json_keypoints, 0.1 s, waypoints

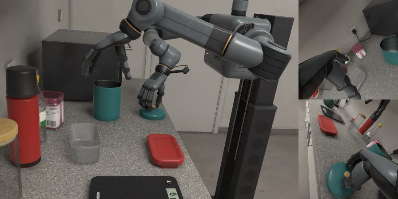R 402 125 45, 0 0 -100, 76 65 0, 37, tips 17 20 124, 26 73 124, 6 73 125, -15 74 121. L 594 374 234, -1 1 -100, -97 24 1, 96, tips 17 13 122, 29 -104 124, 6 -107 125, -18 -107 121. Camera 605 1200 450, -16 -93 -33, -99 14 9
{"right": {"points": [402.0, 124.6, 164.9, 380.5, 106.5, 44.8, 423.4, 143.7, 45.0], "thumb": [16.6, 20.0, 123.7], "index": [26.0, 73.5, 124.4], "middle": [5.6, 73.2, 124.6], "ring": [-15.0, 73.9, 121.2]}, "left": {"points": [594.7, 373.0, 354.0, 537.5, 388.1, 234.5, 650.1, 360.2, 233.5], "thumb": [17.2, 13.2, 121.7], "index": [28.9, -104.4, 124.0], "middle": [5.6, -106.7, 124.8], "ring": [-18.0, -106.9, 121.1]}}

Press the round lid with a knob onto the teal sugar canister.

{"right": {"points": [401.3, 124.6, 165.3, 384.6, 110.8, 45.1, 418.6, 140.0, 45.4], "thumb": [16.7, 27.2, 123.8], "index": [26.0, 69.5, 124.4], "middle": [5.6, 67.1, 124.7], "ring": [-14.9, 67.7, 121.2]}, "left": {"points": [594.7, 373.1, 353.7, 537.6, 388.1, 234.2, 650.2, 360.3, 233.2], "thumb": [16.4, 13.7, 121.4], "index": [29.4, -105.3, 123.4], "middle": [5.6, -106.0, 124.7], "ring": [-18.4, -106.8, 121.2]}}
